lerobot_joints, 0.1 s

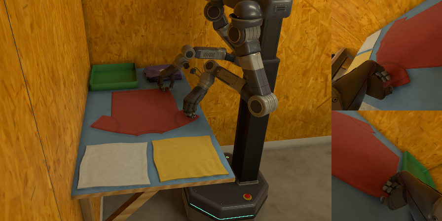R joints 20 -28 -26 123 -14 -57 2, 346 -143 816, 4 0 -100, 100 0 4, 17, tips 15 29 124, 21 60 126, 4 61 125, -12 61 122, -28 63 109. L joints -66 -26 5 123 -37 -98 88, 270 138 816, 4 2 -100, -85 -53 -4, 17, tips 15 -29 125, 21 -60 126, 4 -61 125, -12 -61 122, -28 -63 109. Torso joints 599. Base. Camera 563 1373 1564, -12 -86 -50, -99 14 -1
{"right_j1.pos": 19.7, "right_j2.pos": -28.4, "right_j3.pos": -26.0, "right_j4.pos": 122.6, "right_j5.pos": -13.8, "right_j6.pos": -57.1, "right_j7.pos": 2.4, "right_grip.pos": 17, "right_thumb_x.pos": 15.4, "right_thumb_y.pos": 29.1, "right_thumb_z.pos": 124.2, "right_index_x.pos": 21.0, "right_index_y.pos": 60.2, "right_index_z.pos": 125.7, "right_middle_x.pos": 4.2, "right_middle_y.pos": 61.0, "right_middle_z.pos": 125.4, "right_ring_x.pos": -12.4, "right_ring_y.pos": 61.3, "right_ring_z.pos": 121.8, "right_little_x.pos": -28.0, "right_little_y.pos": 63.3, "right_little_z.pos": 109.3, "left_j1.pos": -65.7, "left_j2.pos": -26.0, "left_j3.pos": 5.4, "left_j4.pos": 123.5, "left_j5.pos": -37.2, "left_j6.pos": -97.6, "left_j7.pos": 87.7, "left_grip.pos": 18, "left_thumb_x.pos": 15.2, "left_thumb_y.pos": -28.6, "left_thumb_z.pos": 124.5, "left_index_x.pos": 20.7, "left_index_y.pos": -60.0, "left_index_z.pos": 126.0, "left_middle_x.pos": 4.2, "left_middle_y.pos": -61.2, "left_middle_z.pos": 125.3, "left_ring_x.pos": -12.4, "left_ring_y.pos": -61.2, "left_ring_z.pos": 121.7, "left_little_x.pos": -27.9, "left_little_y.pos": -62.8, "left_little_z.pos": 109.4, "t1.pos": 599.4, "forward.pos": 0.0, "left.pos": 0.0, "turn_left.pos": 0.0}

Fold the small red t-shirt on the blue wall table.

{"right_j1.pos": 19.7, "right_j2.pos": -28.3, "right_j3.pos": -26.0, "right_j4.pos": 122.3, "right_j5.pos": -13.8, "right_j6.pos": -57.4, "right_j7.pos": 2.5, "right_grip.pos": 8, "right_thumb_x.pos": 15.4, "right_thumb_y.pos": 33.1, "right_thumb_z.pos": 124.2, "right_index_x.pos": 21.0, "right_index_y.pos": 55.1, "right_index_z.pos": 124.9, "right_middle_x.pos": 4.2, "right_middle_y.pos": 56.0, "right_middle_z.pos": 125.4, "right_ring_x.pos": -12.4, "right_ring_y.pos": 55.3, "right_ring_z.pos": 121.8, "right_little_x.pos": -28.0, "right_little_y.pos": 58.3, "right_little_z.pos": 109.3, "left_j1.pos": -65.7, "left_j2.pos": -26.1, "left_j3.pos": 5.5, "left_j4.pos": 123.1, "left_j5.pos": -37.0, "left_j6.pos": -97.3, "left_j7.pos": 87.8, "left_grip.pos": 7, "left_thumb_x.pos": 15.2, "left_thumb_y.pos": -33.6, "left_thumb_z.pos": 124.5, "left_index_x.pos": 20.7, "left_index_y.pos": -53.0, "left_index_z.pos": 125.0, "left_middle_x.pos": 4.2, "left_middle_y.pos": -56.2, "left_middle_z.pos": 125.3, "left_ring_x.pos": -12.4, "left_ring_y.pos": -56.2, "left_ring_z.pos": 121.7, "left_little_x.pos": -27.9, "left_little_y.pos": -56.8, "left_little_z.pos": 109.4, "t1.pos": 599.0, "forward.pos": -0.3, "left.pos": 0.0, "turn_left.pos": 0.0}
